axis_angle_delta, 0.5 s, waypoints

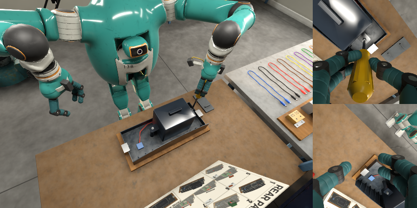R 337 -316 295, 0 0 -100, -70 72 0, 40, tips 0 -29 145, 12 28 147, -12 28 146. L 451 144 265, 1 -2 -100, -68 73 -2, 12, tips 0 14 143, 12 -13 145, -12 -18 146. Base. Camera 704 -227 742, -46 31 -83, 47 88 6

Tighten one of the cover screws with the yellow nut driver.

right position: 0.0 0.0 0.0; gripper: 4.0; thumb: 0.0 0.0 0.0; index: 0.0 0.0 0.0; middle: 0.0 0.0 0.0
left position: -0.1 0.0 1.4; rotation: 0.03 0.06 1.00 6.2; gripper: 0.0; thumb: 0.0 -2.5 -1.4; index: 0.0 1.5 -0.7; middle: 0.0 2.6 -1.2
base: 0.0 0.0 0.0
